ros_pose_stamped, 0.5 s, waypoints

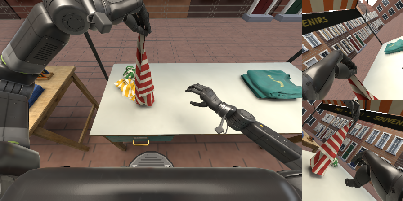R 396 -208 1022, 58 50 -64, 49 42 77, 60, tips 15 9 124, 21 85 126, 4 84 125, -13 85 122, -27 87 109. L 474 15 1302, 42 -49 -77, -50 58 -64, 0, tips 13 -39 125, 21 -50 126, 5 -50 127, -13 -47 122, -27 -49 110. Base. Head 0 54. Camera 66 -1 1446, 58 0 -81, 0 -100 0
right_pose: {position: {x: 0.3957, y: -0.2083, z: 1.0217}, orientation: {x: 0.380, y: 0.823, z: 0.385, w: 0.177}}
right_gripper: {position: 0.0604}
right_thumb: {thumb_x: 0.0150, thumb_y: 0.0089, thumb_z: 0.1242}
right_index: {index_x: 0.0208, index_y: 0.0847, index_z: 0.1258}
right_middle: {middle_x: 0.0039, middle_y: 0.0840, middle_z: 0.1255}
right_ring: {ring_x: -0.0126, ring_y: 0.0850, ring_z: 0.1219}
right_little: {little_x: -0.0273, little_y: 0.0871, little_z: 0.1089}
left_pose: {position: {x: 0.4739, y: 0.0152, z: 1.3019}, orientation: {x: -0.327, y: 0.881, z: -0.320, w: 0.119}}
left_gripper: {position: 0.0000}
left_thumb: {thumb_x: 0.0134, thumb_y: -0.0394, thumb_z: 0.1250}
left_index: {index_x: 0.0209, index_y: -0.0503, index_z: 0.1256}
left_middle: {middle_x: 0.0047, middle_y: -0.0503, middle_z: 0.1267}
left_ring: {ring_x: -0.0127, ring_y: -0.0474, ring_z: 0.1220}
left_little: {little_x: -0.0271, little_y: -0.0493, little_z: 0.1096}
base: {forward: 0.0000, left: 0.0000, turn_left: 0.000}
head: {pan: 0.001, tilt: 0.942}

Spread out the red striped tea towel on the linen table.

right_pose: {position: {x: 0.3979, y: -0.2088, z: 1.0220}, orientation: {x: 0.400, y: 0.809, z: 0.399, w: 0.161}}
right_gripper: {position: 0.0605}
right_thumb: {thumb_x: 0.0150, thumb_y: 0.0090, thumb_z: 0.1243}
right_index: {index_x: 0.0214, index_y: 0.0851, index_z: 0.1263}
right_middle: {middle_x: 0.0040, middle_y: 0.0837, middle_z: 0.1254}
right_ring: {ring_x: -0.0130, ring_y: 0.0844, ring_z: 0.1220}
right_little: {little_x: -0.0272, little_y: 0.0873, little_z: 0.1089}
left_pose: {position: {x: 0.4775, y: 0.0145, z: 1.3058}, orientation: {x: -0.352, y: 0.864, z: -0.342, w: 0.108}}
left_thumb: {thumb_x: 0.0186, thumb_y: -0.0737, thumb_z: 0.1077}
left_index: {index_x: 0.0191, index_y: -0.0311, index_z: 0.1165}
left_middle: {middle_x: 0.0049, middle_y: -0.0391, middle_z: 0.1206}
left_ring: {ring_x: -0.0126, ring_y: -0.0477, ring_z: 0.1218}
left_little: {little_x: -0.0275, little_y: -0.0497, little_z: 0.1096}
base: {forward: 0.0002, left: 0.0001, turn_left: 0.000}
head: {pan: -0.001, tilt: 0.941}
